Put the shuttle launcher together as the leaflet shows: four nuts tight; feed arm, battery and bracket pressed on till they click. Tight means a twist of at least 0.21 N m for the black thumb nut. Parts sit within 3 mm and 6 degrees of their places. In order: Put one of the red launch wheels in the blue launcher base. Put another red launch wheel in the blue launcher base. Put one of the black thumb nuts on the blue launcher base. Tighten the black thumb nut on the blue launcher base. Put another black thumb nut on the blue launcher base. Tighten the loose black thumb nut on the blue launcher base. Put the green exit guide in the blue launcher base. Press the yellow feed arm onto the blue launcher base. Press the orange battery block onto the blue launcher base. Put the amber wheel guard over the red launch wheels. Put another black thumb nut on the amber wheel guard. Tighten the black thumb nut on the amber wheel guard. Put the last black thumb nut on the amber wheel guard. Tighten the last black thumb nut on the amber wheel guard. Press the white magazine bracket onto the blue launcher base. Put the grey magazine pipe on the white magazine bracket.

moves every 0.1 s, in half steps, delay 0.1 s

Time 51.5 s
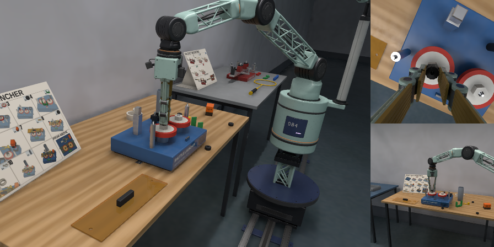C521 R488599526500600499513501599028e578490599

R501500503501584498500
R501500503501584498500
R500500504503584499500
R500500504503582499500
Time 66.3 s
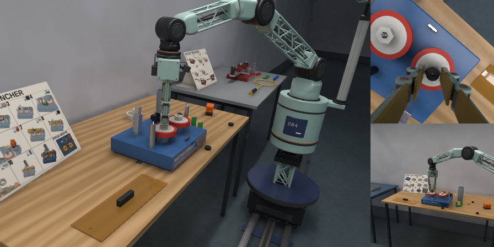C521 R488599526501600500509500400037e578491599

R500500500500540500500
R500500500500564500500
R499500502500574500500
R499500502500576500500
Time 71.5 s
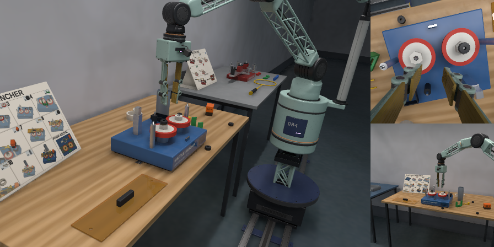C521 R491586550500600499428499431047e584465616

R509500567503430499500
R509500567503430499500
R509500567503430499500
R506498568503430499500
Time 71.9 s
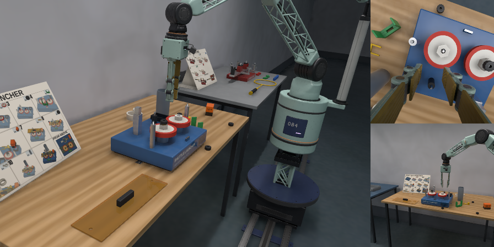C521 R493586564500600499472499404047e586457625

R509498567501430498500
R509500567501430498500
R508500569502428501500
R509500567502428501500
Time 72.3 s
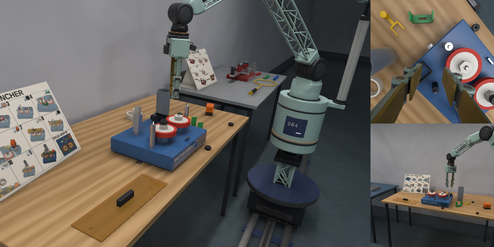C521 R495586580500600499530499405047e588450633

R509498567503430499500
R507500566503430499500
R507500566503428499500
R509498567503428499500
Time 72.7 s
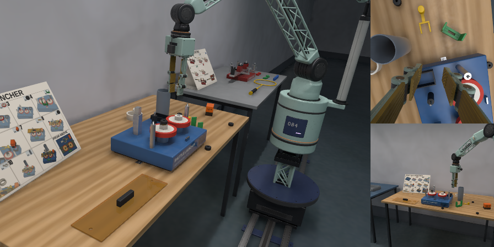C521 R496586594500600499574499432047e590445641

R509500567503430499500
R509500567503430499500
R509498567501430498500
R509500567500430500500
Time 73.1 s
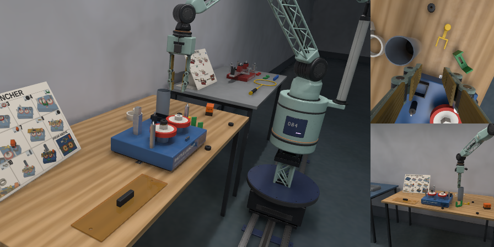C521 R498586608500600499598500479047e591440648

R508502569502428501500
R509502567502428501500
R507508566503430499500
R509524567503430499500
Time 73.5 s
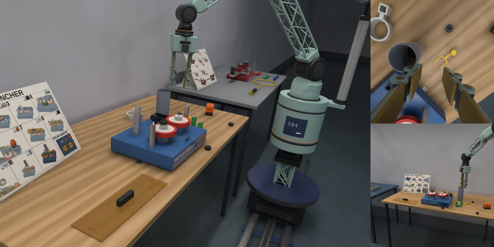C521 R500586623500600499595501531047e593436656

R509540567503428499500
R509564567502428501500
R509580567500430500500
R507594566502432501500
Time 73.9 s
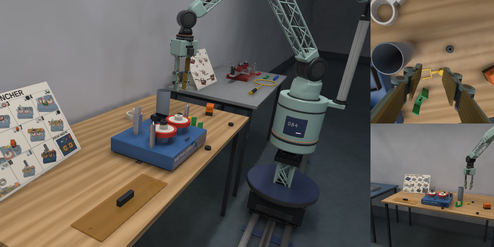C521 R502594637500600499567501574047e591437662

R507598562502434501500
R509588554502444501500
R507570544502454501500
R505546530502468501500
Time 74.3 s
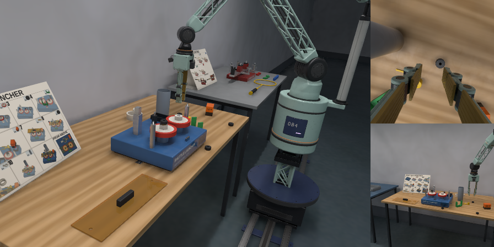C521 R503614649501600499526501596047e582443667

R503528517502480501500
R501512507
R501504503
hold
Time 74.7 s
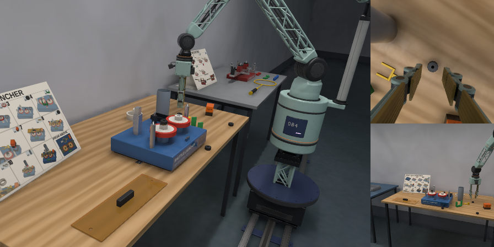C521 R504621654501600499509501600047e578446669

hold
R500506500
R500514500
R500526500
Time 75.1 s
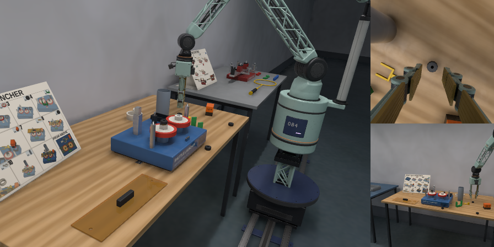C521 R504621654501600500510500600047e578447669

R500534500
R500542500
R500542500501500503500
R500534500
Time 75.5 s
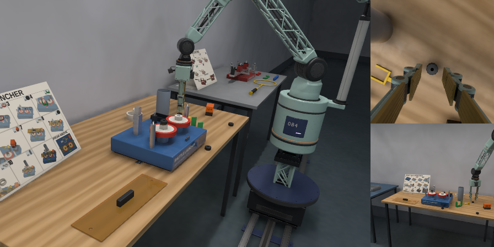C521 R504628654501600500510500600047e575451668

R503526499
R500516500
R500510500500500500460
R500504500500500500460
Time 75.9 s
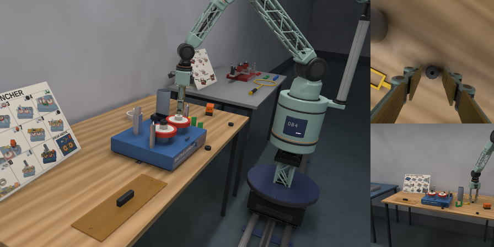C521 R504634654500600500510500600047e572454667

R500502500500500500460
R500500500500500500460
R500500500500500500468
hold
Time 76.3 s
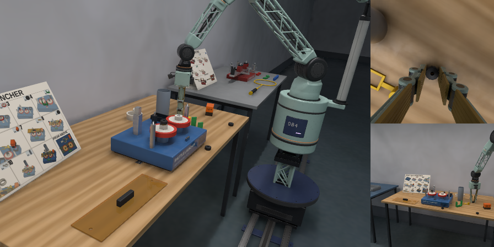C521 R504635654500600500510500600028e572454667

hold
hold
R500490500
R501480498
R501466489
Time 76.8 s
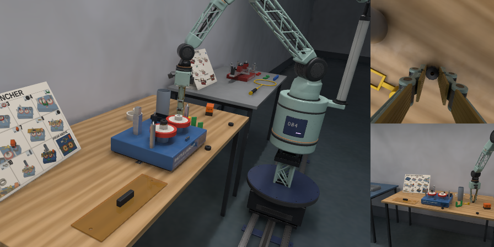C521 R504634654500600500510500600028e572454667

R500454478500498500500
R499442457500494500500
R499434439500492500500
R498432416501492498500
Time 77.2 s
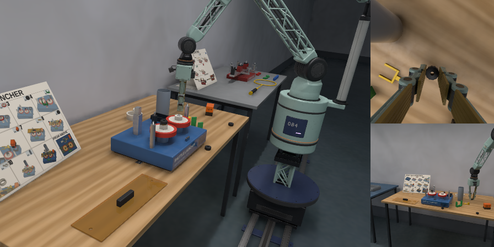C521 R504623648499600500507500600028e577448665

R499434401499490497500
R498436389499488497500
R499436387498488499500
R497438386498490499500
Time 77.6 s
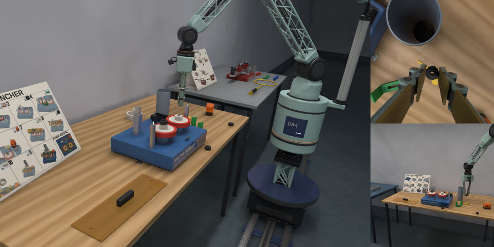C521 R504609627500600501500499600028e585444655

R497438386497488501500
R496438384496488500500
R498440385496488500500
R497444382498488499500
